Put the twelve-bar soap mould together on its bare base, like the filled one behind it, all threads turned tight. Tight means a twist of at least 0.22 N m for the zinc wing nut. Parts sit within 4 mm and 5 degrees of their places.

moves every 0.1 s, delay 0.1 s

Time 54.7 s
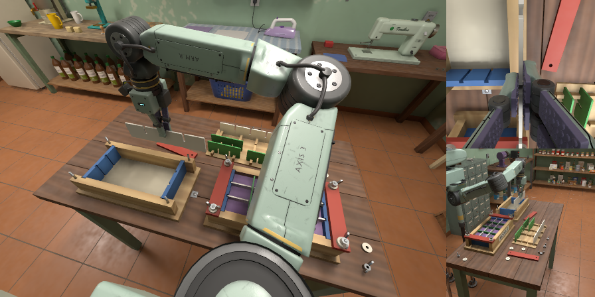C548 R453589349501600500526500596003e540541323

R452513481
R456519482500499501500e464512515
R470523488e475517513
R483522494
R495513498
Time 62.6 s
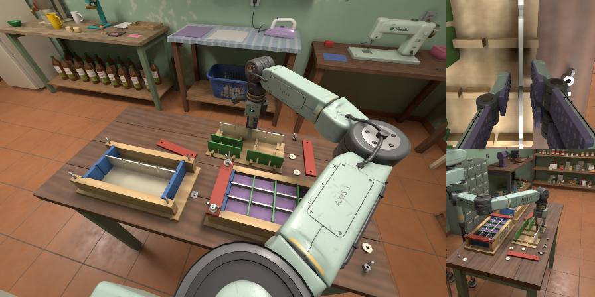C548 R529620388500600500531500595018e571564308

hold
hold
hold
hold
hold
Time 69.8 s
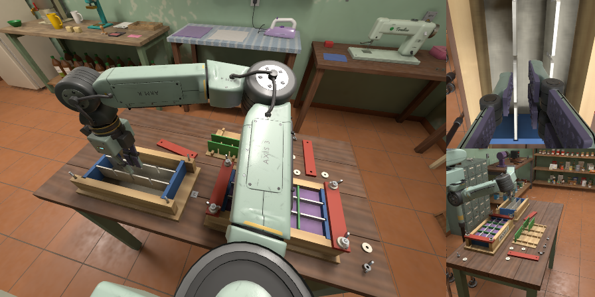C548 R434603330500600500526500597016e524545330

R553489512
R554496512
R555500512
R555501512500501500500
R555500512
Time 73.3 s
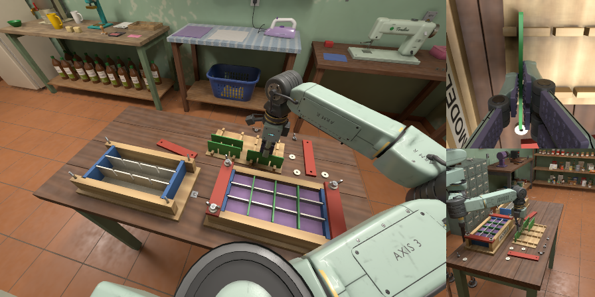C548 R539616354501600500530500595004e589561279

hold
hold
hold
hold
R500488500
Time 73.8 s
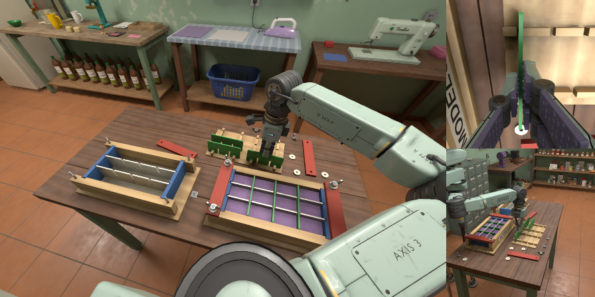C548 R539616354501600500530500595003e589561279

R499475500
R495461499500498500500
R489455497500494500500
R477454495500488500500
R466458492500483500500
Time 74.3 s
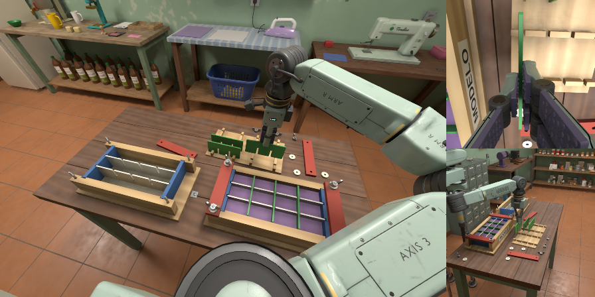C548 R536600353501600500525499597003e587554279

R456467490499479500500
R450476488499476500500
R446485487499473500500
R446491487500472500500
R444496486500472501500
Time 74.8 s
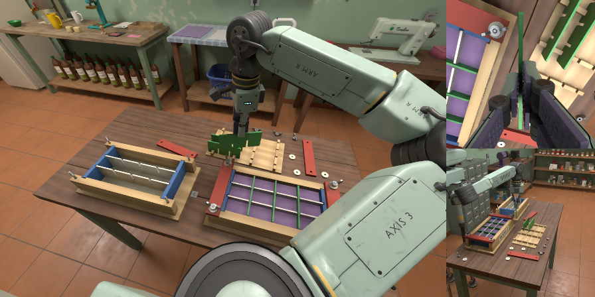C548 R511586347501600500482500598003e580546290

R445499487500473501500
R444500487499472501500
R443500486499472500500
R443501486500472500500
R444503487500472501500
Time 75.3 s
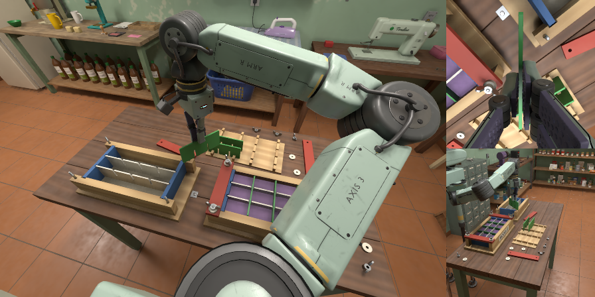C548 R481585339501600500437501577003e565544307

R444505487500472501500
R444508487500472501500
R446513487500473501500
R453519488500476501500
R465523491500483501500
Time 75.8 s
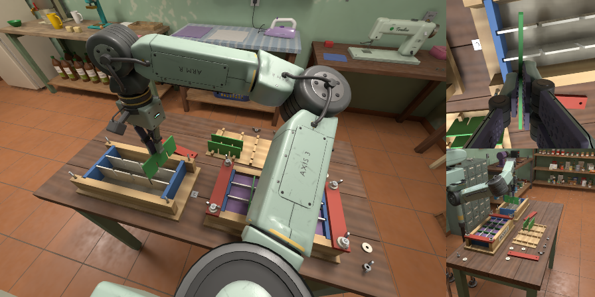C548 R453590332501600500407501537003e543546324

R482523496500491501500
R494514499
R499505500
R500500500500500500500
hold
hold
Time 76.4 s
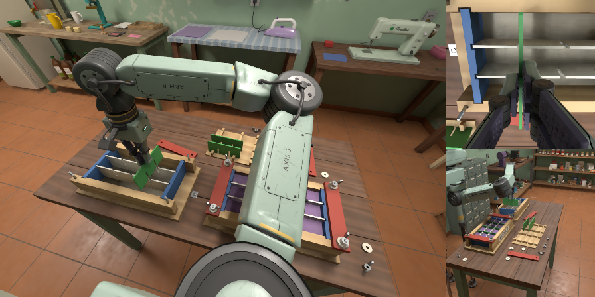C548 R445597330500600500403500525003e534550329

R501500500
R501501500501500501500
R501503500
R500504500
R500505500
R500506500
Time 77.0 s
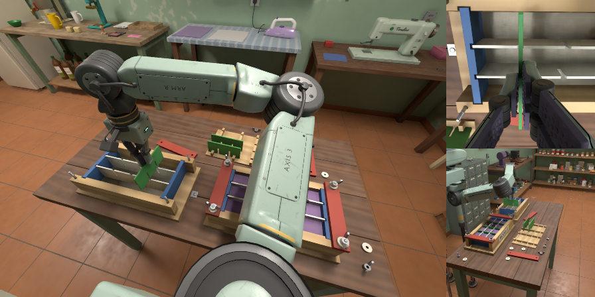C548 R445598330499600501403499525003e535550328

R500506500
R500506500
R500505500
R500505500
R500506500
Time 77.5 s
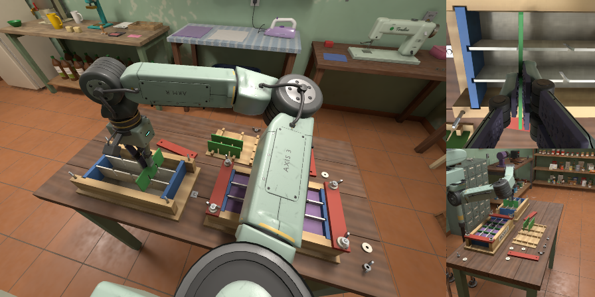C548 R445601330499600501403499525003e535552329

R500506500
R500506500
R500505500
R500505500
R500506500
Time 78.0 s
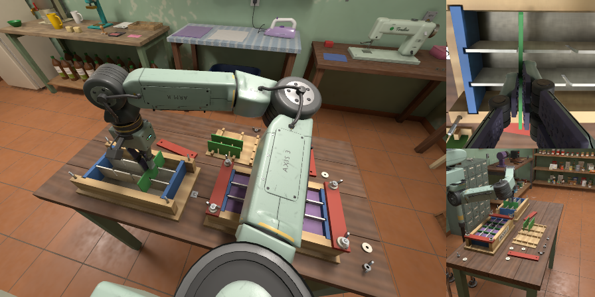C548 R445604330499600501403499525003e536553329

R500506500
R500505500
R501505500
R501506500
R500506500
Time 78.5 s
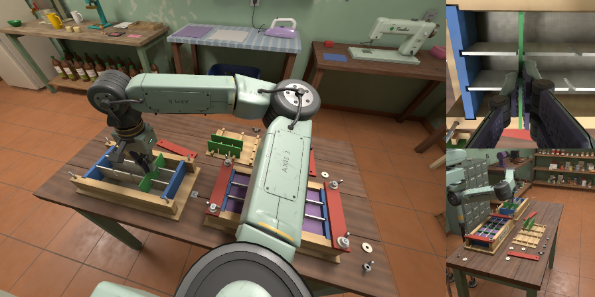C548 R446607330499600501403499525003e536555329

R500506500
R500506500
R500505500
R500505500
R500505500
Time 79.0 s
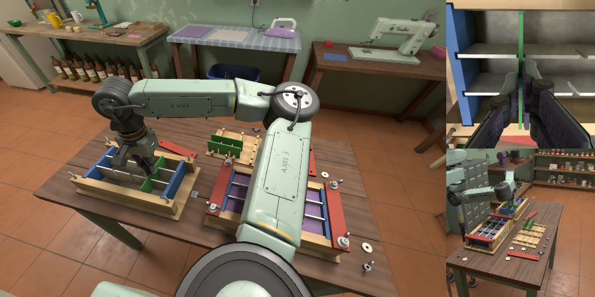C548 R446610330499600501403499525003e536556330

R500504500
hold
hold
hold
R500499500500500500510
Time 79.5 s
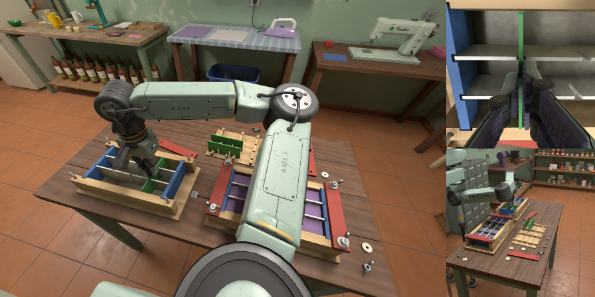C548 R446612330499600501403499525003e536557330

R500498500
hold
hold
hold
R501498501500501500500
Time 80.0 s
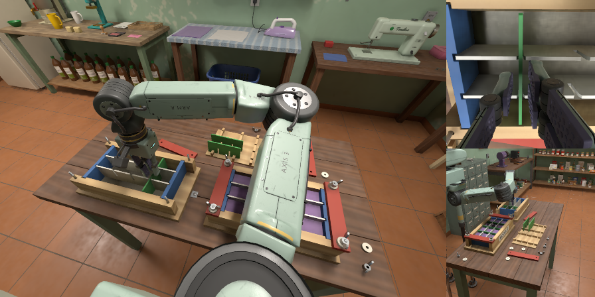C548 R446611330499600501403499525016e536557330

R504489503500504500500
R510480506500508500500
R522478513500518500500
R534480521500528500503
R541485525499534500500
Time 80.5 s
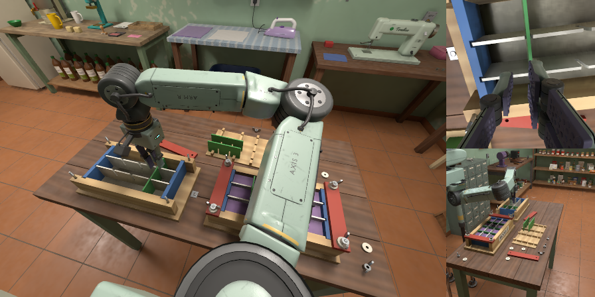C548 R452604334500600501410499543016e540553327

R541491525499534500500
R541496525499534500500
R541498526500534499500
R542500526500534499500
R542501526500535499503
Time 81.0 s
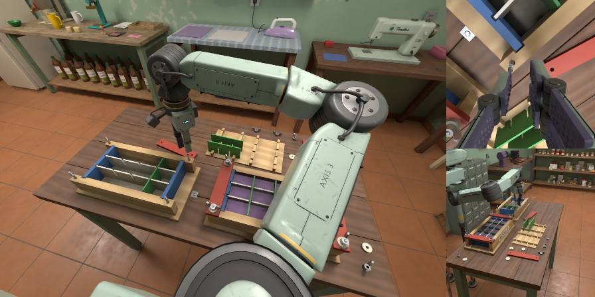C548 R474600348500600500452500588019e557549317

R540502525500534500500
R540504525500534500504
R541509525500534499500
R539514523500532499500
R528518517501522499500
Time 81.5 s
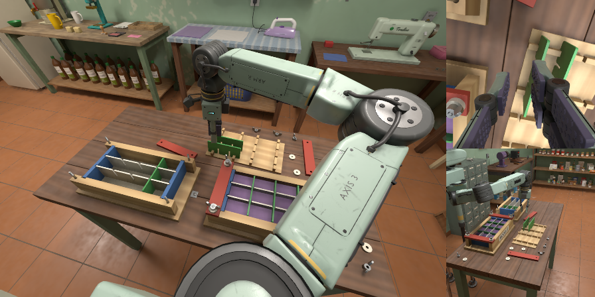C548 R495603361500600500513500599023e566548308

R517519510501513500500
R506512504500506500500
R501504501
hold
hold
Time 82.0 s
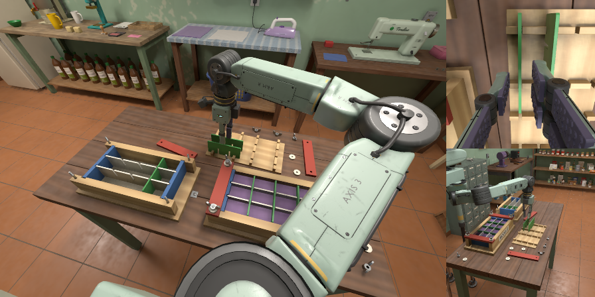C548 R502609365500600500531500595023e569550306

hold
R499509500
R499518499
R500520499
R500514500501500500500
R500508500
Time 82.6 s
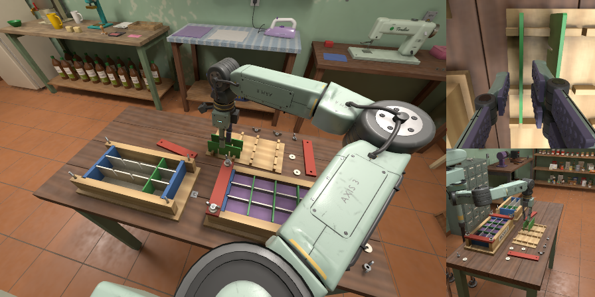C548 R501615365500600500530500595023e570553306

hold
hold
R500499500500500500477
hold
hold
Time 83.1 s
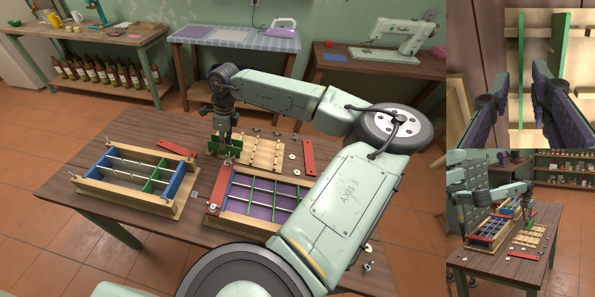C548 R501617365500600500530499595022e570553306

hold
hold
hold
hold
hold
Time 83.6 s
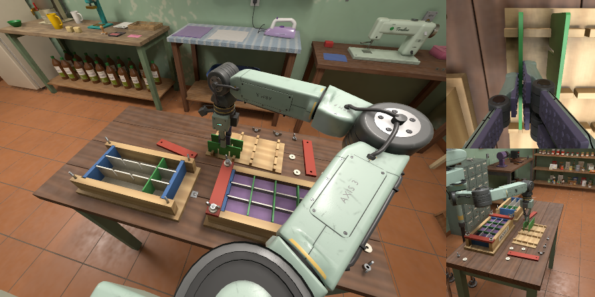C548 R501616365500600500530499595003e570553306

hold
hold
R500489500
R498477500500499500500
R492465497500494500500
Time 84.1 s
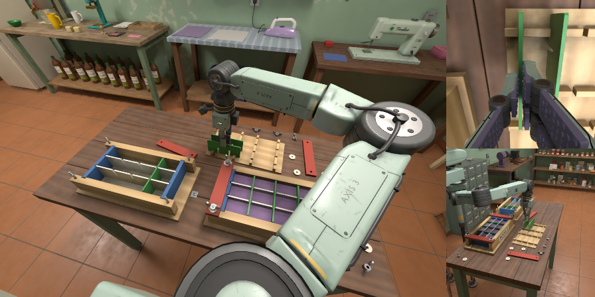C548 R501614365500600501530499595003e570553306

R483461493500489500500
R470465487500481499500
R460473483499474499500
R453482481499470500500
R450488479499468500500
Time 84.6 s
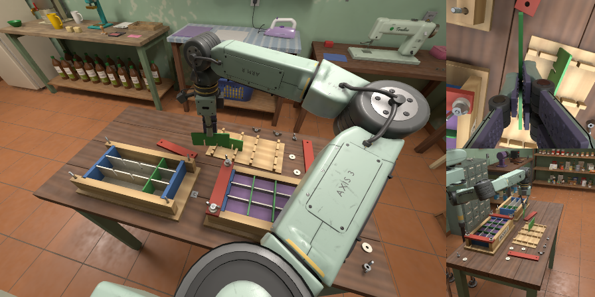C548 R487597359501600500499500600003e564545309

R449494478500467500500
R449497479500467500500
R448499479499467501500
R450500479499468501500
R450501479500467501500
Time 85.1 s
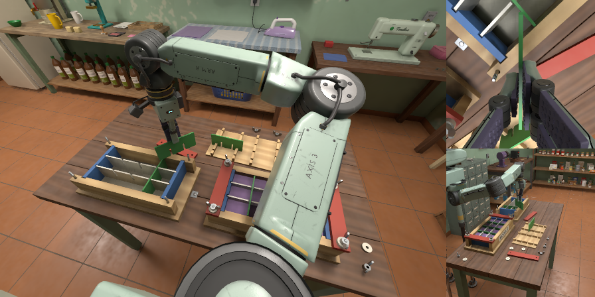C548 R460594347501600500442501581003e547545321

R450502479500467501500
R449503479500468500500
R452504480500470500500
R461506483500475501500
R474507489500483501500
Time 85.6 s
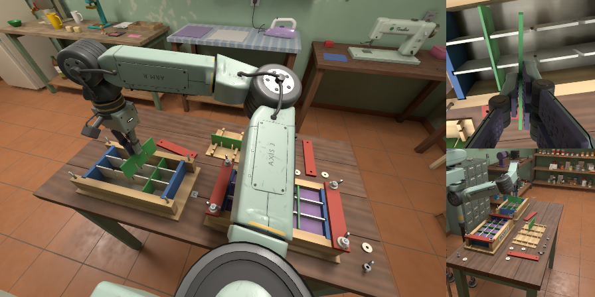C548 R434596336501600500407501536003e525548330

R487505495500491501500
hold
hold
R501499500500500500500
hold
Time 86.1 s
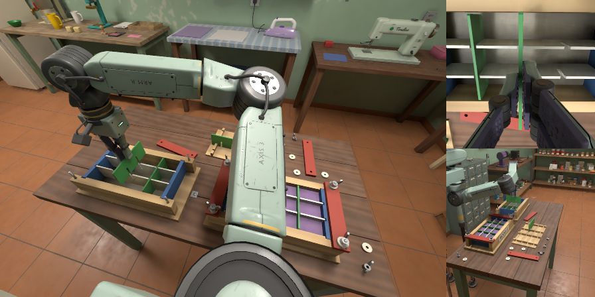C548 R429597334500600500403500524003e519549332

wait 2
R501502501
R501505501
R500506500
R500506500
R500506500
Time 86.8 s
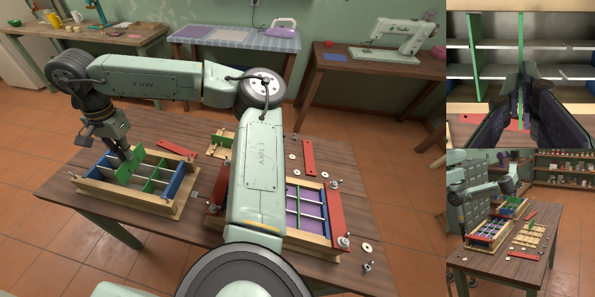C548 R430599334500600500403500525003e519550332

R500506500
R500505500
R500505500
R500506500
R500506500
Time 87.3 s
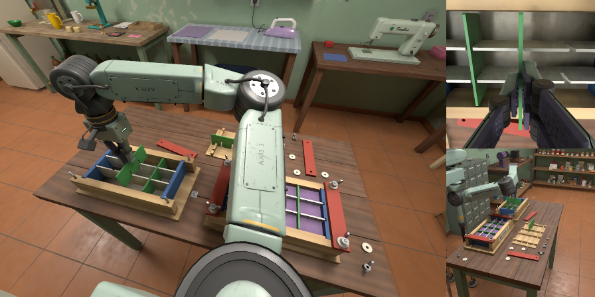C548 R430602334500600500403500525003e519552333

R500505500
R500505500
R500506500
R500506500
R500506500
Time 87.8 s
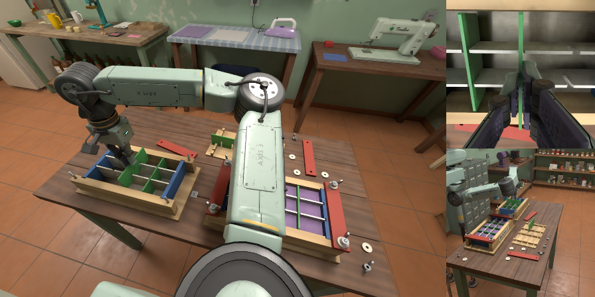C548 R430605334500600500403500525003e519553333

R500505500
R500505500
R500506500
R500506500
R500506500
